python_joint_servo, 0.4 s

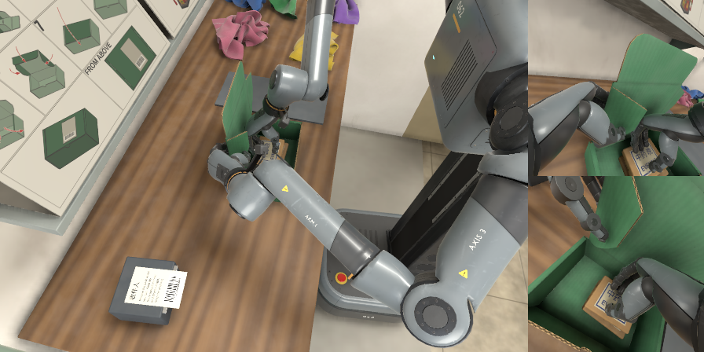R joints 75 45 -102 114 49 -60 105, 471 -10 67, -32 9 -94, 95 -5 -32, 28, tips 17 25 124, 26 69 125, 6 69 125, -15 69 121. L joints 17 49 -34 110 78 -36 37, 539 65 140, -20 -79 -57, -98 22 5, 23, tips 16 -27 123, 25 -66 124, 6 -67 124, -14 -63 121. Torso joints 697. Base. Camera 425 581 808, 5 -56 -83, -99 -11 2
right.servo_j([1.313, 0.783, -1.785, 1.990, 0.851, -1.051, 1.833])
right.gripper.move(0.028)
right.move_thumb(0.017, 0.025, 0.124)
right.move_index(0.026, 0.069, 0.125)
right.move_middle(0.006, 0.069, 0.125)
right.move_ring(-0.015, 0.069, 0.121)
left.servo_j([0.304, 0.851, -0.600, 1.912, 1.365, -0.635, 0.638])
left.gripper.move(0.023)
left.move_thumb(0.016, -0.027, 0.123)
left.move_index(0.025, -0.066, 0.124)
left.move_middle(0.006, -0.067, 0.124)
left.move_ring(-0.014, -0.063, 0.121)
torso.move(0.697)
base.move(0.000, 0.000, 0.000)

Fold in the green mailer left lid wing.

right.servo_j([1.298, 0.771, -1.796, 1.963, 0.864, -1.036, 1.820])
right.gripper.move(0.040)
right.move_index(0.027, 0.084, 0.126)
right.move_middle(0.006, 0.081, 0.128)
left.servo_j([0.318, 0.836, -0.608, 1.898, 1.344, -0.633, 0.657])
left.gripper.move(0.008)
left.move_thumb(0.018, -0.037, 0.120)
left.move_index(0.025, -0.059, 0.123)
left.move_middle(0.006, -0.062, 0.123)
left.move_ring(-0.014, -0.061, 0.121)
torso.move(0.696)
